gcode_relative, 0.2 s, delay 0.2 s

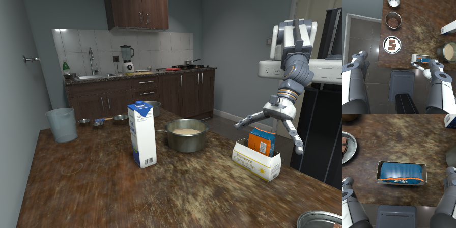R 548 31 104, 62 0 -78, 10 -99 8, 126, tips 0 -99 129, 12 97 132, -12 98 132. L 552 277 391, 42 -12 -90, 4 -99 15, 126, tips 0 75 145, 12 -74 147, -12 -74 147. Camera 1067 316 380, -49 -81 -32, -85 53 -4

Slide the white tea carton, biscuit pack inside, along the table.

T1 G91 G1 X-1.1 Y-3.1 Z-16.5 A1.3 B-2.0 C-1.1 S126.1
T1 M100 (thumb) 0.0 1.3 1.1
T1 M100 (index) 0.0 -1.0 0.6
T1 M100 (middle) 0.0 -2.2 1.2
